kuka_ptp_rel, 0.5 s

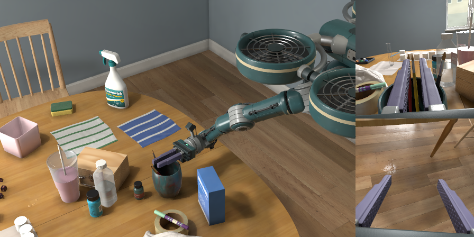R joints 6 35 -15 132 -122 78 -29, 308 -75 142, 34 63 -70, 92 -36 12, 80. L joints 59 40 -121 39 -153 95 140, 293 602 148, -16 98 8, 99 16 0, 16. Torso joints 533. Camera -913 1193 1255, 72 -40 -57, -52 -85 -5

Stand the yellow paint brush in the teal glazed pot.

L: PTP_REL {A1 16.77, A2 11.56, A3 8.77, A4 29.25, A5 8.28, A6 9.95, A7 -3.84}
L: GRIP(39.6)
